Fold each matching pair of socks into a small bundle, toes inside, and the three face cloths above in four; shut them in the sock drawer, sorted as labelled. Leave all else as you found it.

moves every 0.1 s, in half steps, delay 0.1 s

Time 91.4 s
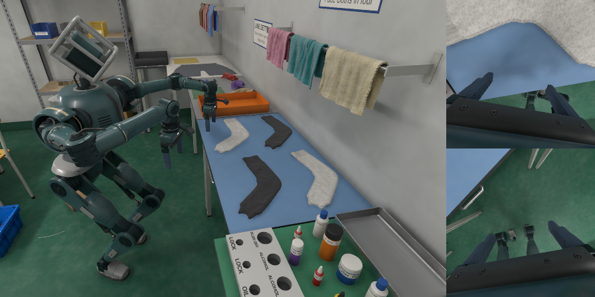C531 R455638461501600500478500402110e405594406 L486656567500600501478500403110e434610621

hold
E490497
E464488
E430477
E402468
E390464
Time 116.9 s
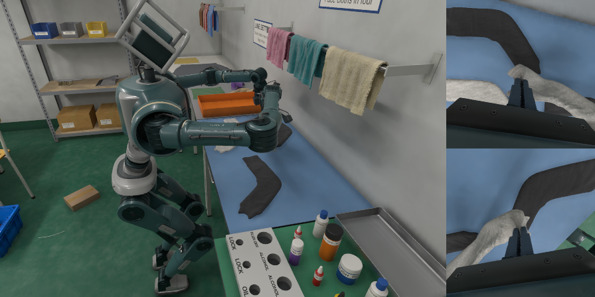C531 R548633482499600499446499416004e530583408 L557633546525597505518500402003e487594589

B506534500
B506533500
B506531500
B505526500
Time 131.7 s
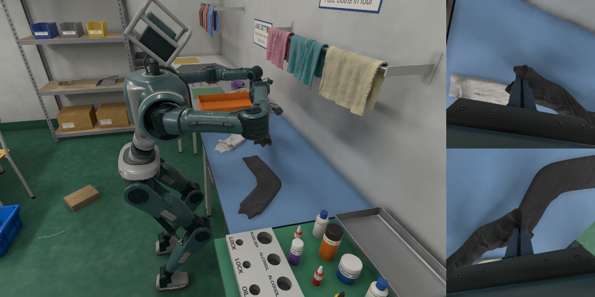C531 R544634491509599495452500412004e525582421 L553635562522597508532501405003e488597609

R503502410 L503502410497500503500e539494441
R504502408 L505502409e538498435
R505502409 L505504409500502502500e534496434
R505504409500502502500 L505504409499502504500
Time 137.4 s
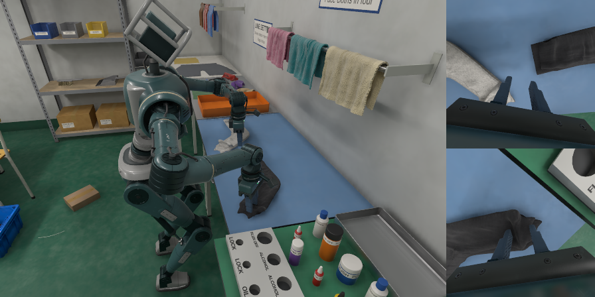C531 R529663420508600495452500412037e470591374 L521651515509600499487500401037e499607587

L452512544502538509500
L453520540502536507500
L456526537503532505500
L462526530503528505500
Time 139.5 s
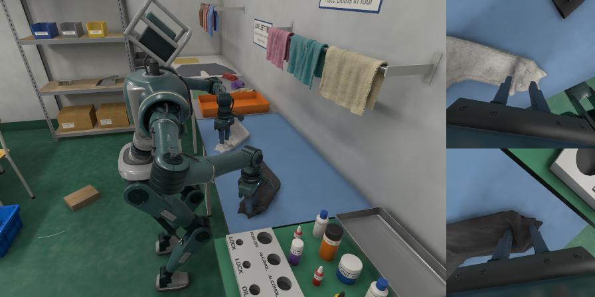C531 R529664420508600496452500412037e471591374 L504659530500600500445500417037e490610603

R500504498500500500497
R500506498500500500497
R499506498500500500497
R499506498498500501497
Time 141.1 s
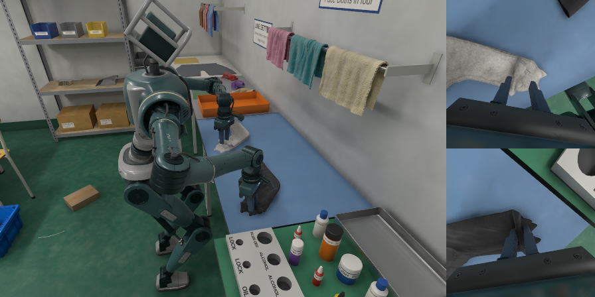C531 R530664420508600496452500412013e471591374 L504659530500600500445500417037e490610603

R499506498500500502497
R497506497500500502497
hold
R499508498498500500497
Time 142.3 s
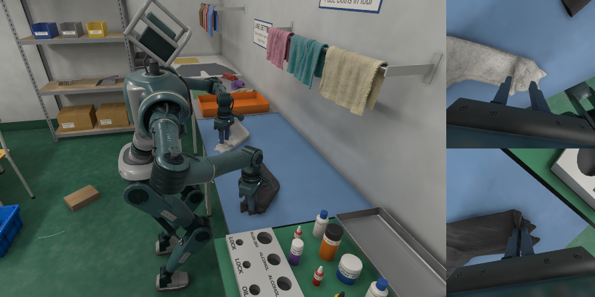C531 R530664420508600495452500412005e471591374 L504659530500600500445500417037e490610603

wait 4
R500496500500500502500
R500488502497500505500
R503480505494498507500
R504472509494498507500
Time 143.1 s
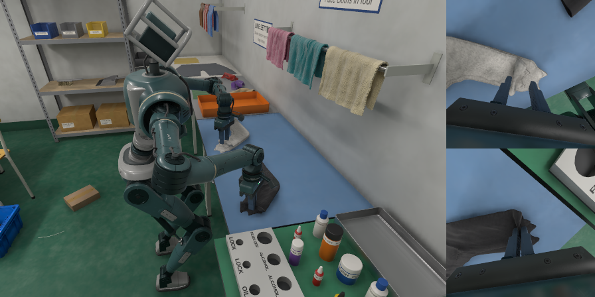C531 R529663420506600494452497412005e472591374 L504659530500600500445500417037e490610603

R507466514492498506500
R508464516492498508500
R511462521489496510500
R512464526489494512500
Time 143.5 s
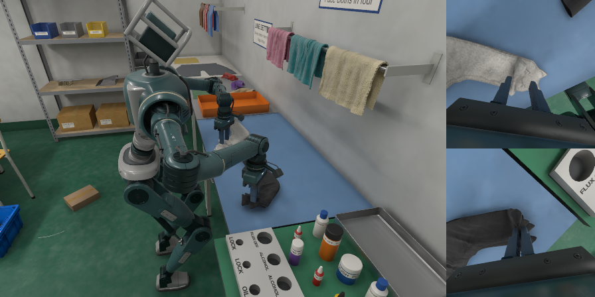C531 R531655423500599487455489412005e480592377 L504659530500600500445500417037e490610603

R517466531487494511500
R520470536487494511500
R523474542487494511500
R524476545487492509500
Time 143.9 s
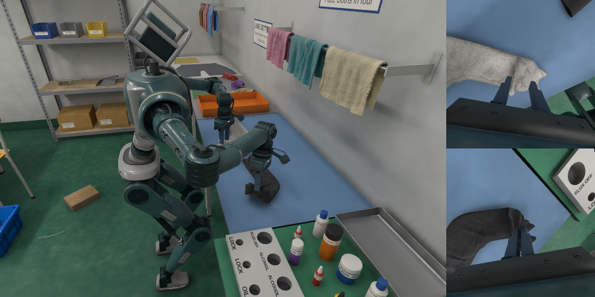C531 R535649430493598479459478411005e490592381 L504659530500600500445500417037e490610603

R524482545487492509500
R522492544487494509500
R520502546486494507500e563496554
R517508547484492506500e560490558
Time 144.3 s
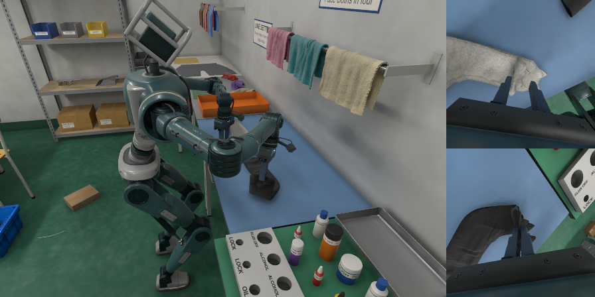C531 R539646439488595470465468412005e505592391 L504659530500600500445500417037e490610603

R517512549485490505500e557484563 Le500500500
R517518549485492505500e554486566
R516520545485492505500e548484567 Le500498500
R513524540484492506500e542482566
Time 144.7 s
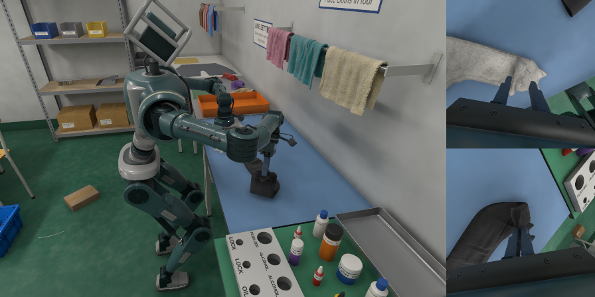C531 R543649449486590458472456415005e517589404 L504659530500600500445500417037e490610603

R510526535486494505500e535486562
R509526531489496504500e528486556
R507528522489496502500e523492551
R506526518491496502500e518500543
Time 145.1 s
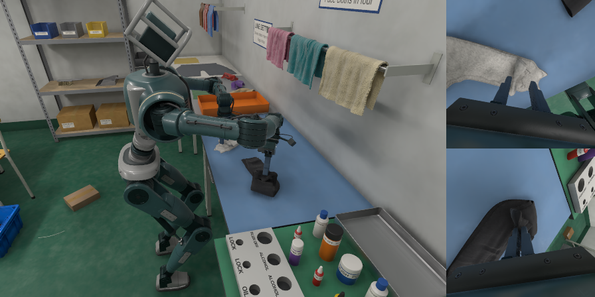C531 R545654456485585449477447418005e524586417 L504659530500600500445500417037e490610603

R503524513493496502500e513506532
R502520511496498501500
R501512506
R500504502498500500500
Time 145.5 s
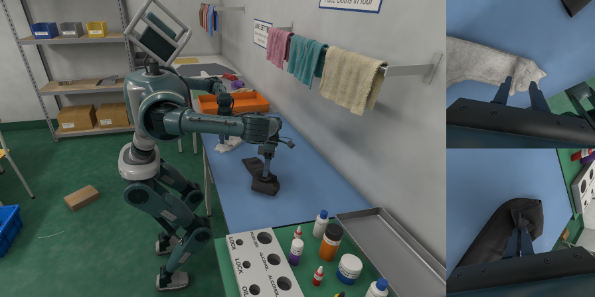C531 R546659459485582445479443421005e527587424 L504659530500600500445500417037e490610603

hold
hold
hold
R501502504500498500500
R502504509500496500500
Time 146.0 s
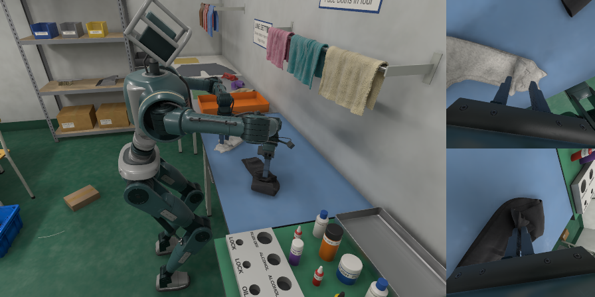C531 R546659459485582444479442421005e528587425 L504659530500600500445500417037e490610603

R503506513500494500500
R504504511502494500500
R501502506
hold
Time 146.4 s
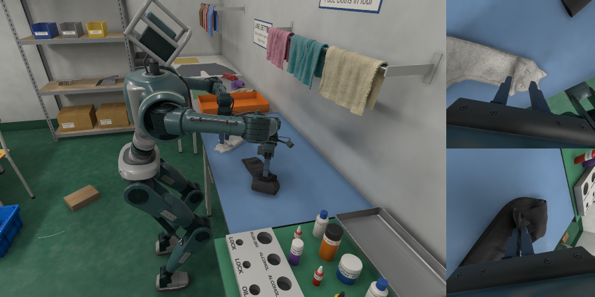C531 R547660461487582444482443420005e528588427 L504659530500600500445500417037e490610603

R500500502
hold
R500500500498500500517
hold
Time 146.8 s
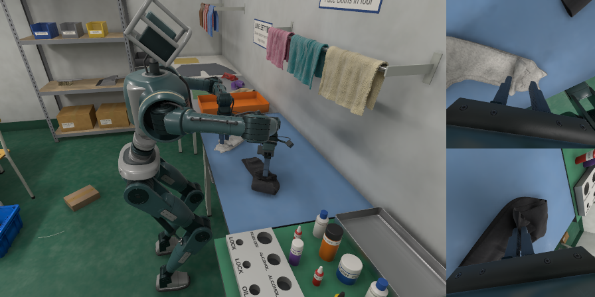C531 R546660461487582445482443420005e528588427 L504659530500600500445500417037e490610603

hold
hold
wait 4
R502488507502498500500
R505474514504498499500
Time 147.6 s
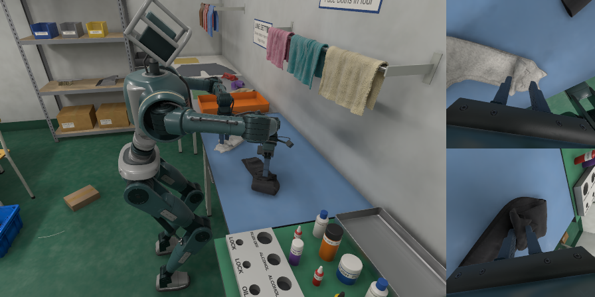C531 R546660461487582444482442420022e528588427 L504659530500600500445500417037e490610603

R507462522506496499500e500470508
R506458526506496499500e499458512
R502468533513490499500e498464508
R495480540517486498500
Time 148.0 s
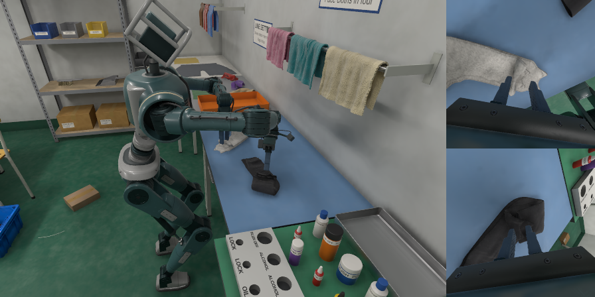C531 R548653465489584447484446418022e528582429 L504659530500600500445500417037e490610603

R487492544523482499500
R485496546525478500500
R482500547527476500500
R480500549527476498500
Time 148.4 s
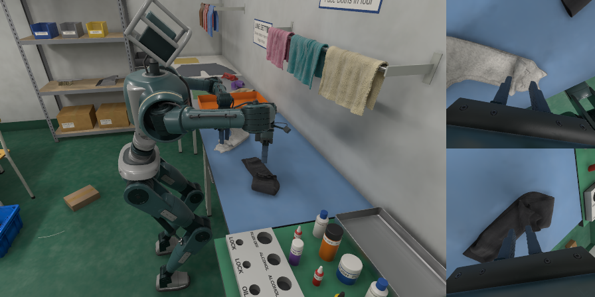C531 R545650474496591459495459409022e528579428 L504659530500600500445500417037e490610603

R478500548529476501500
R479500544529476501500
R480510540526478502500e495522476
R481520537526478504500
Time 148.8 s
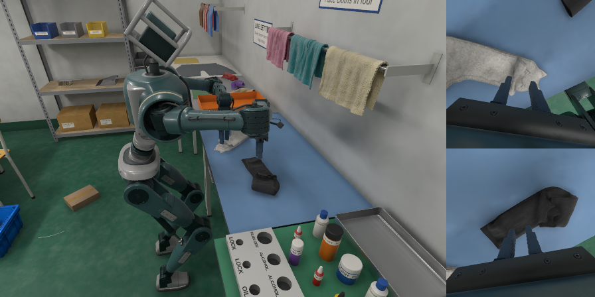C531 R541650484502597478511478403022e527580425 L504659530500600500445500417037e490610603

R484530531523478506500
R488532526521480505500
R489532520516486504500
R492524515512490503500
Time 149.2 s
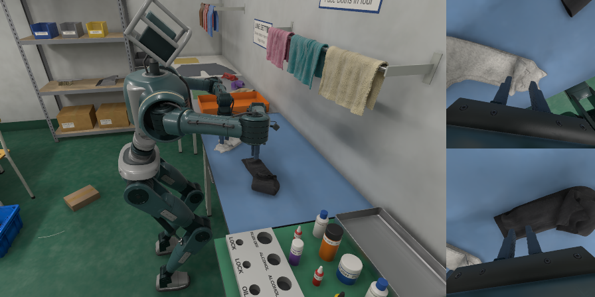C531 R538655491501600495527495404022e526586421 L504659530500600500445500417037e490610603

R496514507508494502500
hold
hold
hold
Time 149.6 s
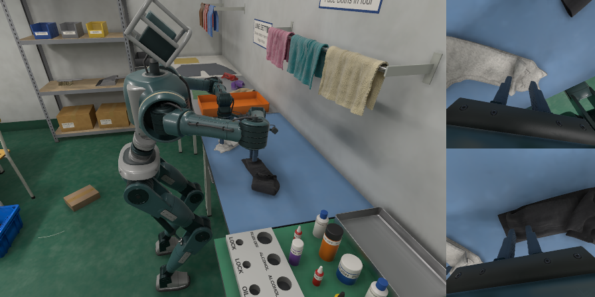C531 R537659492500600501532501405022e526589420 L504659530500600500445500417037e490610603

R499500506500500500514 L498502500500500500528
R496502509 L498506500
R495506513498500500500 L496510499
R495508513 L494512499
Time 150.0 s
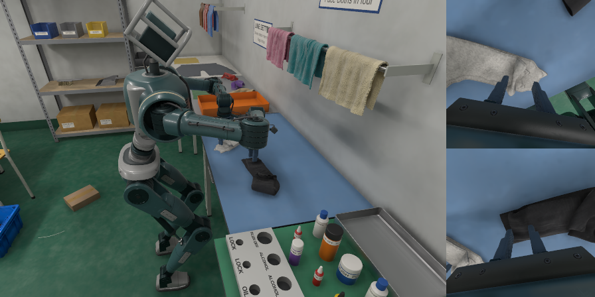C531 R536659494500600501532501405035e526589421 L504659530500600500445500417054e490610603

R495510511 L495514497
R496512509 L497514497
R499514504 L500516500
R500514500 L500516502
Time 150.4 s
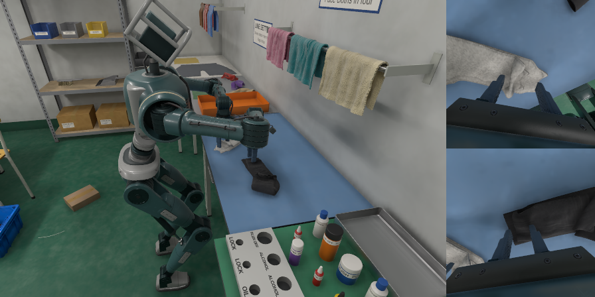C531 R536661496500600500532500405036e527590424 L503662529500600500445500417065e489612603

R500512500 L500514500
R500510500 L500510500
R500506500
hold
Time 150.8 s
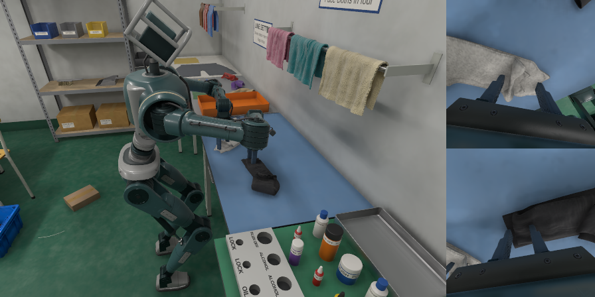C531 R536664496500600500532500405036e527591424 L503665529500600500445500417065e489613603

hold
R500502500 L500502500
R500506500 L500504500
R500508500 L500506500
R500508500 L500506500
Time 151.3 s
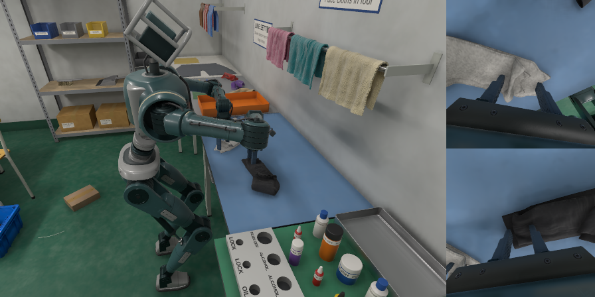C531 R536664496500600500532500405036e527592424 L503665529500600500445500417065e488614603

R500508500 L500508500
hold
hold
hold
R500508500500500500497 L500506500500500502497
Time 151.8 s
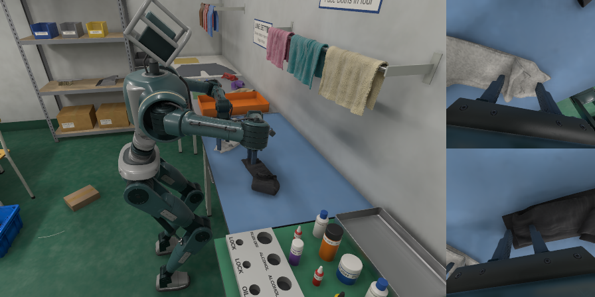C531 R536664496500600500532499405036e527592424 L503666529500600500445500417065e488614603

R500506500
R500506500501500502497 L500506498500500502497
R500506500501500502500
R500506500502500500497 L498506500498500501497
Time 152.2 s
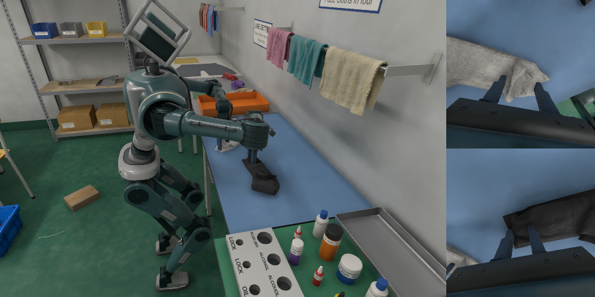C531 R536664496500600499532499405030e527592424 L503666529500600501445501416059e489614603

L498506500
R498506501500500500497 L498506500498502501497
hold
R498508501500500502497 L498506500500500502497
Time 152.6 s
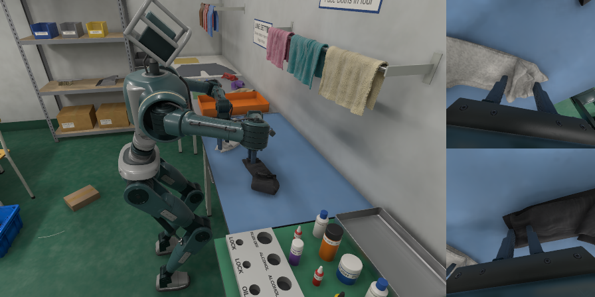C531 R536664496501600499532499405025e527592424 L503666530501600500445501417053e489614603

hold
R500506500501500502497 L499506498498500501497
hold
R500508500502500500497 L498506500500500502497
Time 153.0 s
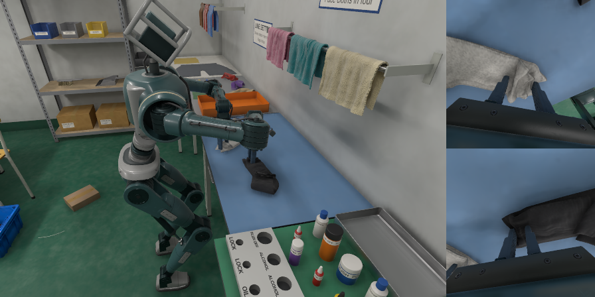C531 R536664496500600499532499405019e527592425 L503666530501600500445501417048e489614603

L498506500500500502500
R498506500500500500497 L498506500500500502497
hold
R498508501500500502497 L498506500498500501497
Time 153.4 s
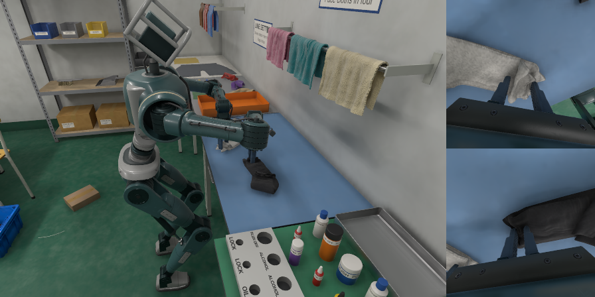C531 R536664496501600500532499405014e527592424 L503666530501600501445501417042e489614603

hold
R498508500500500502497 L498506500500500502497
hold
R500506500502500500497 L499506498500500502497
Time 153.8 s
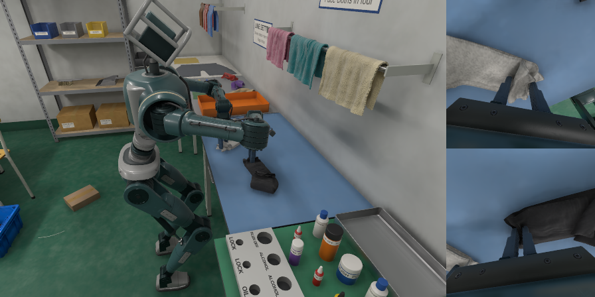C531 R536664496500600499532499405010e527592425 L503666530501600501445501417037e488614603

hold
R500508500 L498506500498500501497
R498508500500500502500
L498508500500500502497
